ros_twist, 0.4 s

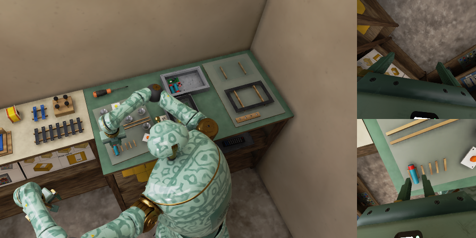R 503 33 871, 0 0 -100, -57 -82 0, 28. L 525 440 879, -1 -1 -100, -1 100 -1, 110. Base. Camera -65 423 2138, 27 -46 -85, -82 -57 5

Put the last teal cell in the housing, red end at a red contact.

right_twist: {linear: {x: 0.002, y: 0.018, z: -0.005}, angular: {x: -0.01, y: 0.01, z: 0.09}}
right_gripper: {position: 0.028}
left_twist: {linear: {x: 0.000, y: 0.000, z: 0.000}, angular: {x: 0.00, y: 0.00, z: 0.00}}
left_gripper: {position: 0.110}
cmd_vel: {linear: {x: 0.000, y: 0.000}, angular: {z: 0.000}}
